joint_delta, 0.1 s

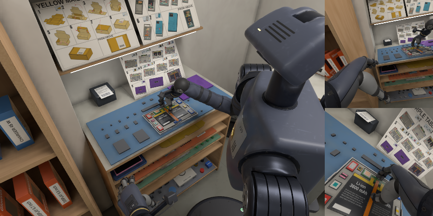R joints -4 30 9 124 10 -94 46, 430 -393 42, 1 7 -100, 74 -67 -4, 47, tips 15 15 125, 24 78 126, 6 77 125, -10 40 67, -22 39 60. L joints -4 33 5 134 71 -71 5, 387 148 146, -3 -56 -83, -84 46 -28, 96, tips 15 12 123, 21 -106 124, 4 -106 125, -13 -107 122, -28 -104 102. Torso joints 687. Camera 219 468 817, 20 -73 -66, -97 -23 -4

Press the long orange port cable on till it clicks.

R500496498484513498496507t501502500i501506500m501510505r499500499l500500500 L510500493498495497507500 T498
